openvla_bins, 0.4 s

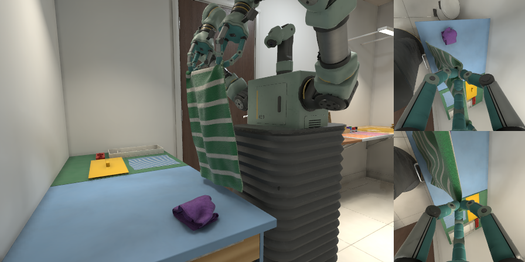R -14 -243 786, -35 93 -9, -92 -33 22, 3, tips 0 -8 147, 8 5 148, -10 5 149. L 75 -211 607, -37 93 -7, -57 -29 -77, 6, tips 0 9 147, 10 -5 147, -10 -8 146. Base. Camera 1104, -2 -99 -11

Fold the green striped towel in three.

128 128 128 128 128 128 55 128 128 128 128 128 128 128 128 128 128 127 128 127 128 127 38 128 128 128 128 128 128 128 128 128 128 128 128
